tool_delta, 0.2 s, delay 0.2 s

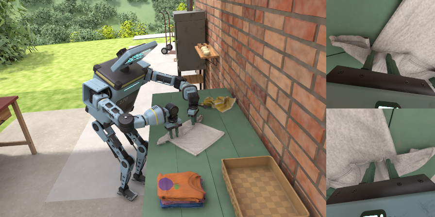R -4 921 1397, 1 100 -1, -89 0 -46, 32. L 152 920 1563, 1 100 0, -45 1 -89, 32. Base. Camera 1717, -4 45 89, 100 9 0

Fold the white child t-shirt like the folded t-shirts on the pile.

R500497503500499501491 L500502503500499500491 B500500500
